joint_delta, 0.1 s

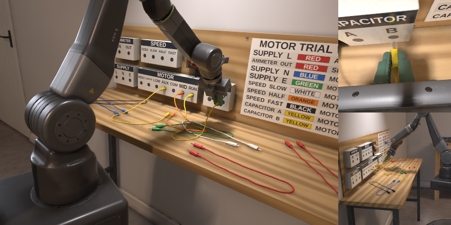R joints -12 35 90 12 20 -16, 650 73 915, 55 19 -82, 31 -95 -1, 11. Torso joints 396. Base. Camera -32 -545 1187, 55 76 -34, 82 -57 5

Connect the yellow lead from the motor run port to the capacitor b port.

R497508489476512523489 B500500500
